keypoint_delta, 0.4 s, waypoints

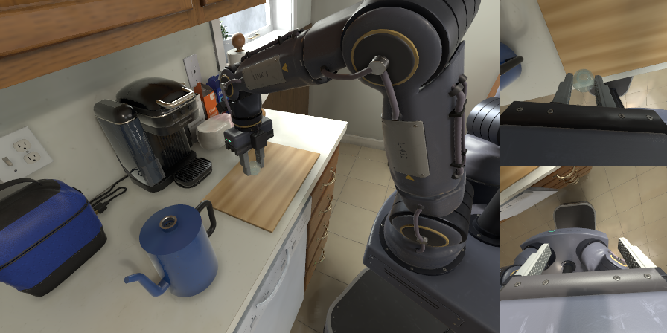R 401 205 664, 0 100 0, 78 0 63, 110. L -34 394 500, 0 100 0, 78 0 62, 34. Base. Camera 549, -7 62 78, 99 11 0

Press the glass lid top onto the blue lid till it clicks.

R500500500500500500500500500 L396442384473501478525500520 B500500500
